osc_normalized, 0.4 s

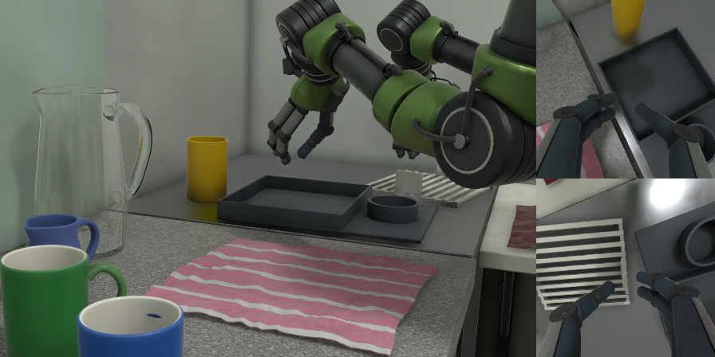R 599 -211 101, 0 0 -100, -25 97 0, 29, tips 0 -23 145, 12 23 147, -12 23 147. L 598 98 126, 47 -1 -88, -5 -100 -2, 26, tips 0 22 146, 12 -21 146, -12 -21 146. Base. Camera -234 899 323, 73 -65 -21, -66 -75 3

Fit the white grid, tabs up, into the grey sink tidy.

[-0.025, -0.175, 0.001, 0.003, 0.005, -0.070, 0.53, 0.000, 0.000, 0.000, 0.000, 0.000, 0.000, 0.000, 0.000, 0.000, 0.000, -0.002, 0.000, 0.000, 0.000, 0.000, 0.58, 0.000, 0.000, 0.000, 0.000, 0.000, 0.000, 0.000, 0.000, 0.000, -0.031, 0.031, 0.057]
